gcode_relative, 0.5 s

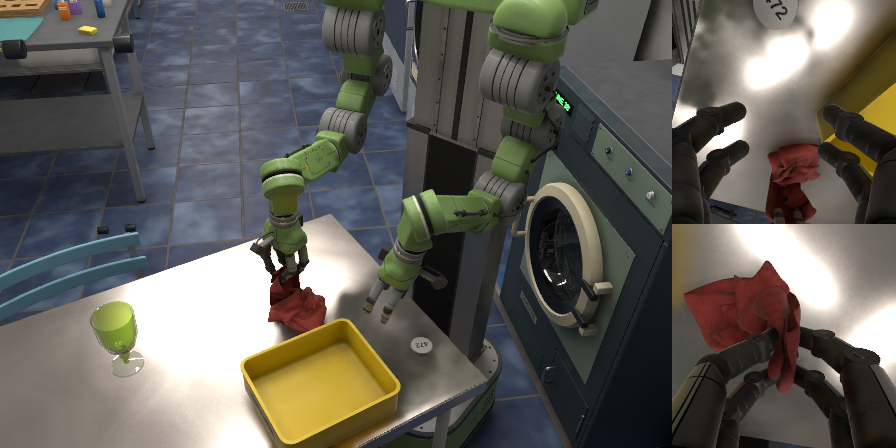R 423 -106 96, -2 -6 -100, 3 -100 6, 3, tips 18 -7 148, 18 12 148, -18 8 148, -18 -9 148. L 366 125 111, 5 -25 -97, 98 19 0, 61, tips 18 39 147, 18 -39 147, -18 -39 147, -18 39 147. Base. Camera 1125 638 1016, -60 -51 -61, -65 76 0

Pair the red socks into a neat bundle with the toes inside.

T1 G91 G1 X0.2 Y-2.2 Z0.4 A0.1 B0.1 C-0.5 S0.0
T1 M100 (index) 0.0 0.2 1.3
T2 G91 G1 X0.4 Y0.0 Z-0.2
